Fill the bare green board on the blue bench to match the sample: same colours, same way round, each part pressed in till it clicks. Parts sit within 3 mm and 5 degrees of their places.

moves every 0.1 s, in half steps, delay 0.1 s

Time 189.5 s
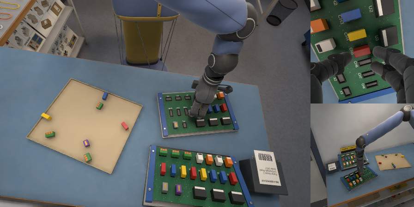C564 R552645319501600492478493403035t500470676i515528678m485527678e453516346

R470456487502508500500
R451460477502512502500t500502500i500497500m500498500
R434468467502516502500t500501501i500499501m500500501e450484505
R419476460502518500500t500503500i500498500m500498500
R411484457502520500500t500500501i500501500m500501500
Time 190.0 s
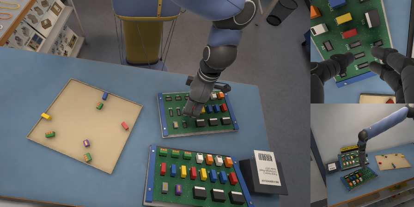C564 R539634312500600494468494405026t500475676i515524678m485524678e439509349

R409492457502522502500t500499500
R409498457502522502500i500501500m500501500
R409498455500520500500
R409496455500520500500
R407496457502522502500
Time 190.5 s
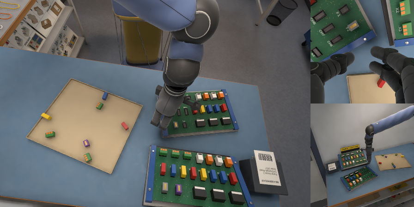C564 R512633299499600495450496414027t500474677i515524678m485524678e418511350

R409498457502520502500e447510508
R409498455500520500500e447508510
R409500455500522500500
R409504457502522500500
R407516457502520500500
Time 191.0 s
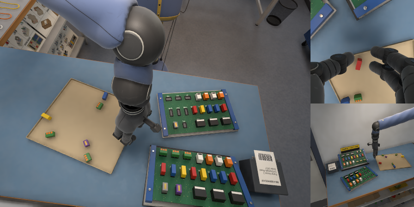C564 R489633288499600497435498424027t500474676i515524678m485524678e405513352

R409524457500520500500
R409528455500522502500
R409532457500522502500
R418534462500518500500
R426532468500516500500
